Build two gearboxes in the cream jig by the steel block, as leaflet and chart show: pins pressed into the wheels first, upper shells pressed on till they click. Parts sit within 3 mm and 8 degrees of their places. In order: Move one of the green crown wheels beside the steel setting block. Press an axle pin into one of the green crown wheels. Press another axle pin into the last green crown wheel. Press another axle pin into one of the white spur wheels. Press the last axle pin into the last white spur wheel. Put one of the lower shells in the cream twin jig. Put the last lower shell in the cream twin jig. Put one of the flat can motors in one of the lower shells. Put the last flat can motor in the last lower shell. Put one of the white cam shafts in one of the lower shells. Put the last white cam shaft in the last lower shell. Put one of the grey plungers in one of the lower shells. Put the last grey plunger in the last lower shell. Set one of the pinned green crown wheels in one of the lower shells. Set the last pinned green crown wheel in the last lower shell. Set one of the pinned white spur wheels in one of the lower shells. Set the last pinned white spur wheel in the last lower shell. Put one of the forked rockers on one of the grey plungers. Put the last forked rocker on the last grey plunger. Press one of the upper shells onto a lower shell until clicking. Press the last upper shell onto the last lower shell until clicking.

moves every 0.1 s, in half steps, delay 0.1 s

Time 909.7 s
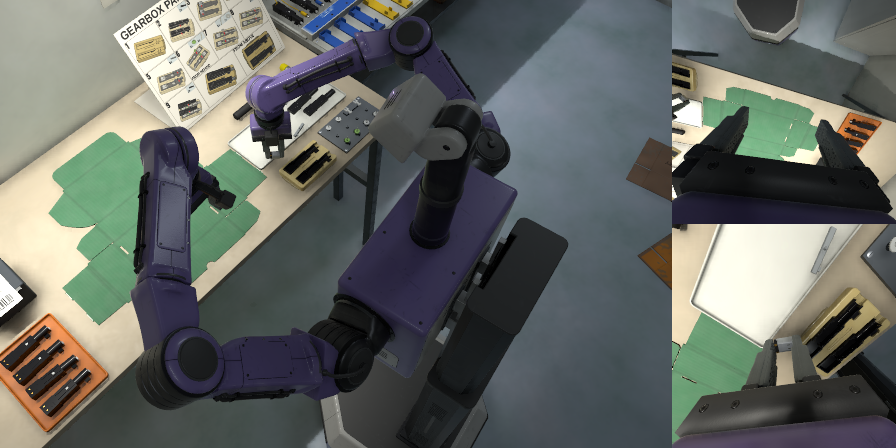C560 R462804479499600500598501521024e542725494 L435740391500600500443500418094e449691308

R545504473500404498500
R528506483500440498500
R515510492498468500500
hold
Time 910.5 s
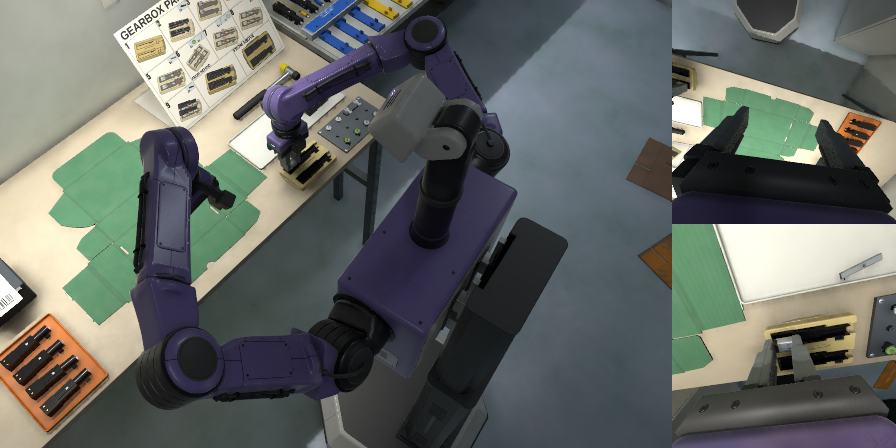C560 R471805474500600500566501575024e548728497 L435740391500600500443500418094e449691308

hold
R500504502
R500510502
R500518500
R500520500
R500518500
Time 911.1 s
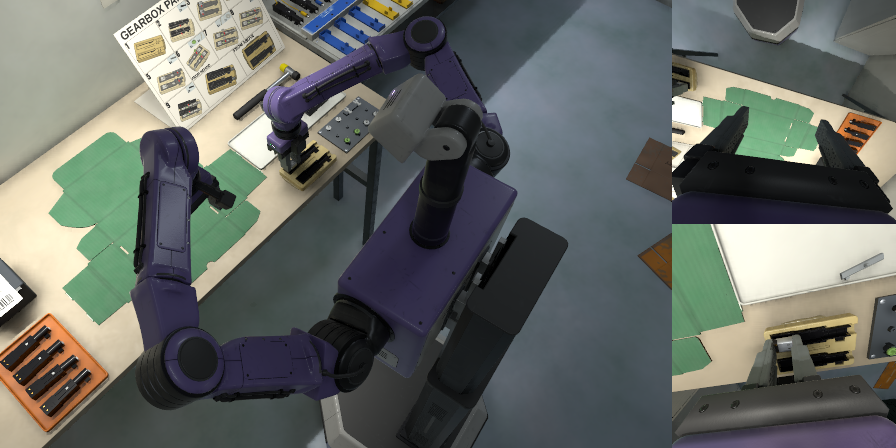C560 R471806474500600500566501575024e548729497 L435740391500600500443500418094e449691308

R500512500
hold
hold
hold
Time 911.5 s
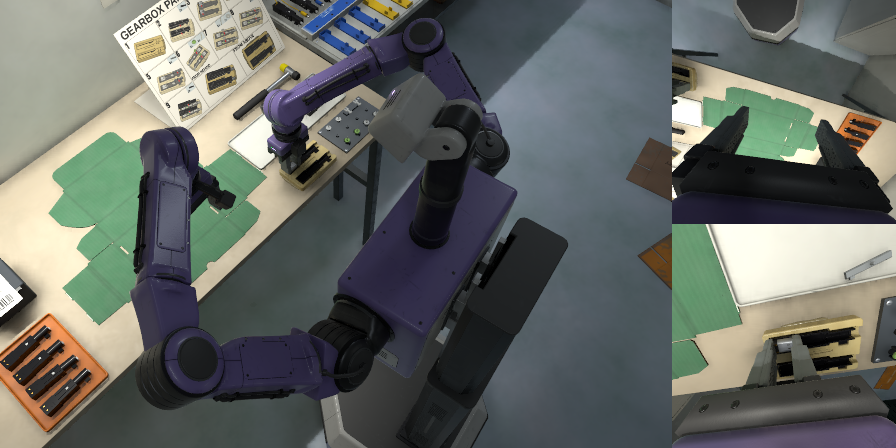C560 R471809474500600499566501575024e548729497 L435740391500600500443500418094e449691308

hold
hold
R500500500500500498507
hold
hold
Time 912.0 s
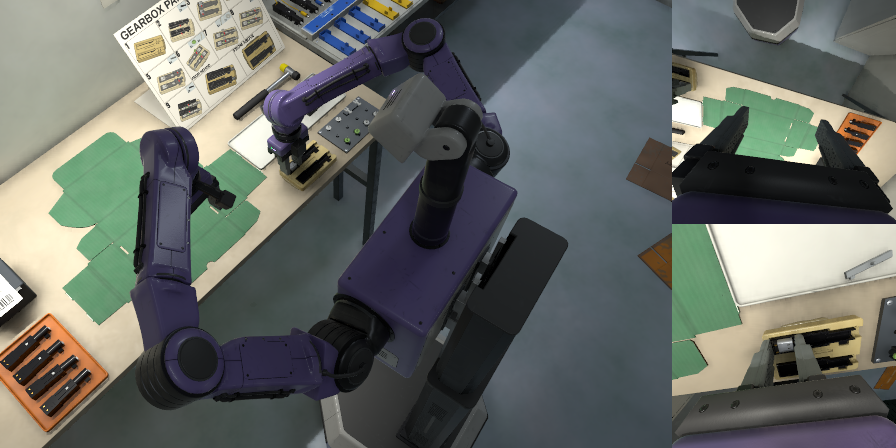C560 R471809474500600499566500575031e548729497 L435740391500600500443500418094e449691308

hold
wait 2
R500492500
R502484504500502500500
R505478525500510500500e521498506
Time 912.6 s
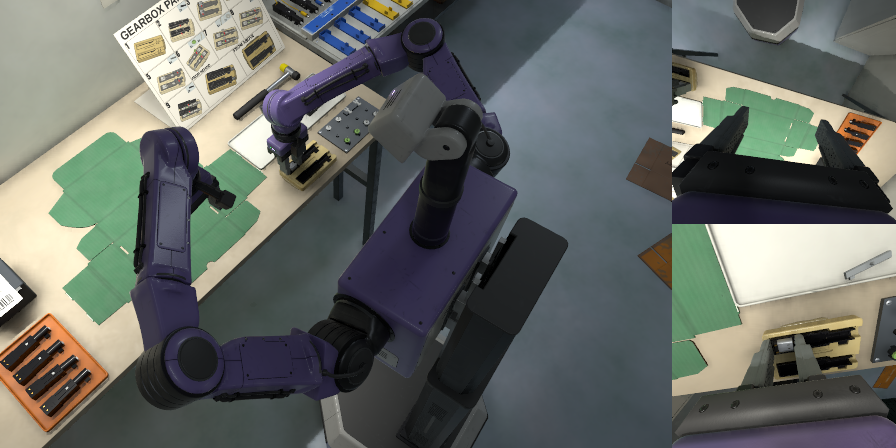C560 R471808474501600500566500575031e547729497 L435740391500600500443500418094e449691308

R512476556500522500500
R521480599500542500500
R529484634500562500504
R534490661500578500500
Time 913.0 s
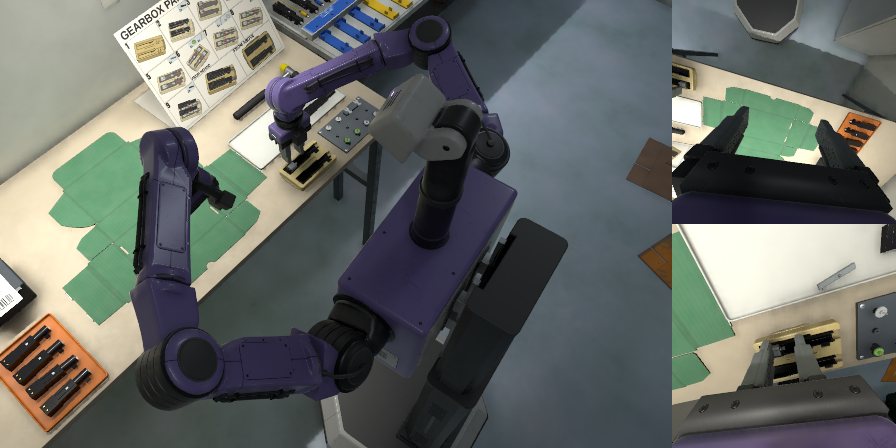C560 R472805483500600500576500566033e551729498 L435740391500600500443500418094e449691308

R537492671502586500500e547502509
R540496678502590500500e533508508
R540498680502590500500e517512506
R540502682500592500500e504512502
